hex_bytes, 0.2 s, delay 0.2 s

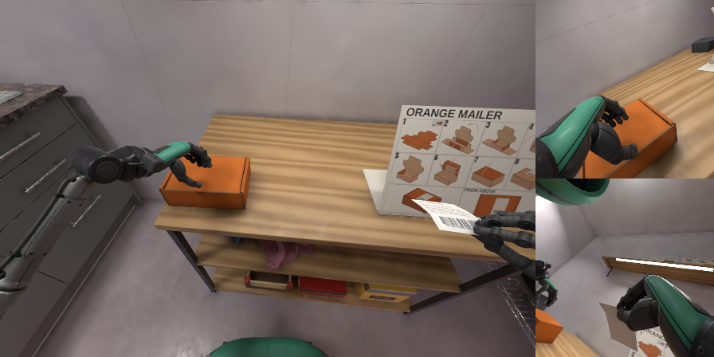R 331 278 150, -66 24 71, -17 -97 18, 0, tips 15 39 124, 21 50 125, 4 50 125, -13 48 122, -27 49 109. L -171 374 369, 38 91 15, -25 26 -93, 45, tips 15 -16 124, 21 -76 125, 4 -77 125, -13 -77 122, -27 -79 109. Base. Head 0 39. Camera 1286, 0 73 68, 100 0 0

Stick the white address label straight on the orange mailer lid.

800800800800800800FF28008008008008008008008008008008008008008008008008008008008008008748008008008008008008008008008008008008008008008439E57C9800800
